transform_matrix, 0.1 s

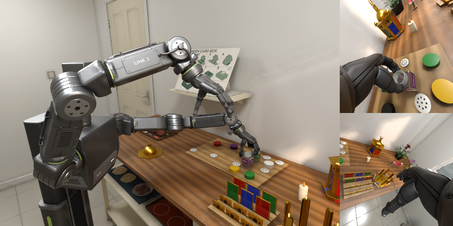R 567 -107 1299, 0 0 -100, 100 0 0, 81, tips 13 -10 103, 18 89 104, 3 90 105, -11 90 102, -24 88 86. L 731 345 948, 0 0 -100, -98 18 0, 38, tips 12 -12 105, 20 -60 105, 5 -66 106, -9 -34 55, -18 -33 50. Base. Camera 597 -741 1491, -23 93 -29, 97 22 -5
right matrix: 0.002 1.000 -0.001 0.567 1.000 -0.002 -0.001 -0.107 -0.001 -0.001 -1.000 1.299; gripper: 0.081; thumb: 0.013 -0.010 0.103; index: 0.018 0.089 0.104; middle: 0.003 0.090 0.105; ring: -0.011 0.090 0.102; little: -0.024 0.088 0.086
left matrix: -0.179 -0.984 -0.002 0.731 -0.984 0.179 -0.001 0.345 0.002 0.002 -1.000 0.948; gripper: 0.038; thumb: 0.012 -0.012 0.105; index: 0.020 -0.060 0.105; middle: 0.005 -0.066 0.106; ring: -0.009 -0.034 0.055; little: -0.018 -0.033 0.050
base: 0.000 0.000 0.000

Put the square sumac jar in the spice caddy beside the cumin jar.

right matrix: 0.002 1.000 -0.002 0.568 1.000 -0.002 -0.002 -0.107 -0.002 -0.002 -1.000 1.299
left matrix: -0.179 -0.984 -0.003 0.731 -0.984 0.179 -0.002 0.345 0.002 0.003 -1.000 0.954; gripper: 0.019; thumb: 0.013 -0.024 0.103; index: 0.019 -0.055 0.104; middle: 0.005 -0.057 0.103; ring: -0.009 -0.034 0.052; little: -0.017 -0.033 0.048
